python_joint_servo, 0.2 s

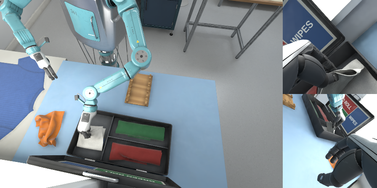R joints 60 38 -76 110 55 -43 9, 442 -21 978, 10 18 -98, 46 86 21, 39, tips 15 20 124, 21 74 126, 4 74 126. L joints 58 46 -74 83 8 -54 83, 624 345 935, 31 11 -94, -89 -32 -33, 0, tips 14 -35 124, 20 -48 125, 3 -46 124. Torso joints 391. Base. Camera 647 639 1683, -42 -19 -89, -47 88 3
right.servo_j([1.053, 0.660, -1.335, 1.913, 0.968, -0.743, 0.164])
right.gripper.move(0.039)
right.move_thumb(0.015, 0.020, 0.124)
right.move_index(0.021, 0.074, 0.126)
right.move_middle(0.004, 0.074, 0.126)
left.servo_j([1.008, 0.809, -1.297, 1.450, 0.145, -0.944, 1.449])
left.gripper.move(0.000)
left.move_thumb(0.014, -0.035, 0.124)
left.move_index(0.020, -0.048, 0.125)
left.move_middle(0.003, -0.046, 0.124)
torso.move(0.391)
base.move(0.000, 0.000, 0.000)

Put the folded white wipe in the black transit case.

right.move_middle(0.004, 0.074, 0.125)
left.servo_j([0.976, 0.817, -1.305, 1.480, 0.083, -0.955, 1.506])
left.move_thumb(0.017, -0.053, 0.118)
left.move_index(0.019, -0.034, 0.118)
left.move_middle(0.005, -0.042, 0.122)
